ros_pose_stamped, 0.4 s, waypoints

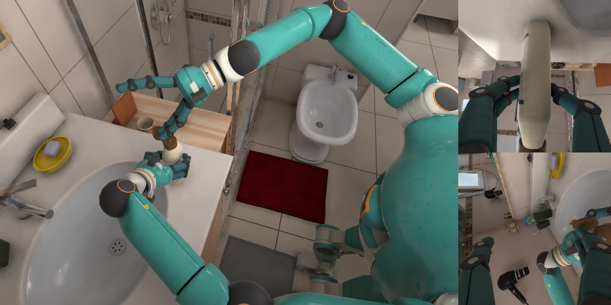R 704 -4 278, 72 61 -34, -36 -8 -93, 126, tips 0 -75 146, 12 74 147, -12 74 147. L 669 -16 98, -6 -81 -58, 100 -7 0, 36, tips 0 27 145, 12 -27 146, -12 -25 146. Camera 450 323 714, 11 -54 -83, -96 -28 5
right_pose: {position: {x: 0.7044, y: -0.0041, z: 0.2783}, orientation: {x: -0.710, y: 0.406, z: -0.197, w: 0.541}}
right_gripper: {position: 0.1261}
right_thumb: {thumb_x: 0.0000, thumb_y: -0.0750, thumb_z: 0.1455}
right_index: {index_x: 0.0115, index_y: 0.0736, index_z: 0.1466}
right_middle: {middle_x: -0.0115, middle_y: 0.0737, middle_z: 0.1467}
left_pose: {position: {x: 0.6693, y: -0.0157, z: 0.0982}, orientation: {x: 0.649, y: 0.607, z: -0.337, w: 0.313}}
left_gripper: {position: 0.0359}
left_thumb: {thumb_x: 0.0000, thumb_y: 0.0270, thumb_z: 0.1451}
left_index: {index_x: 0.0115, index_y: -0.0266, index_z: 0.1463}
left_middle: {middle_x: -0.0115, middle_y: -0.0254, middle_z: 0.1462}

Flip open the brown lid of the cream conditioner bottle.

right_pose: {position: {x: 0.7187, y: -0.0053, z: 0.2733}, orientation: {x: -0.709, y: 0.405, z: -0.199, w: 0.542}}
right_thumb: {thumb_x: 0.0000, thumb_y: -0.0749, thumb_z: 0.1456}
right_index: {index_x: 0.0115, index_y: 0.0727, index_z: 0.1469}
right_middle: {middle_x: -0.0115, middle_y: 0.0736, middle_z: 0.1468}
left_pose: {position: {x: 0.6691, y: -0.0155, z: 0.0985}, orientation: {x: 0.649, y: 0.606, z: -0.337, w: 0.313}}
left_gripper: {position: 0.0210}
left_thumb: {thumb_x: 0.0000, thumb_y: 0.0016, thumb_z: 0.1352}
left_index: {index_x: 0.0115, index_y: -0.0058, index_z: 0.1395}
left_middle: {middle_x: -0.0115, middle_y: -0.0058, middle_z: 0.1395}
